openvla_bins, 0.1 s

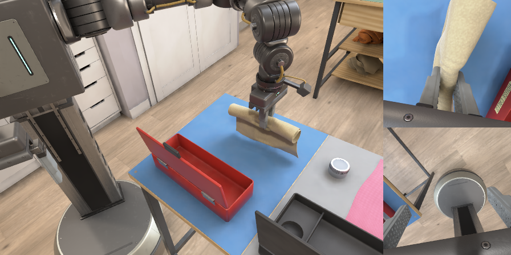R -299 108 475, 11 73 68, -91 35 -23, 110. L 212 -18 767, 12 73 67, -69 55 -47, 19. Base. Camera 1444, -11 -73 -67

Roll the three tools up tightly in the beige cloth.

128 128 128 128 128 128 255 117 129 115 128 128 128 23 128 128 128
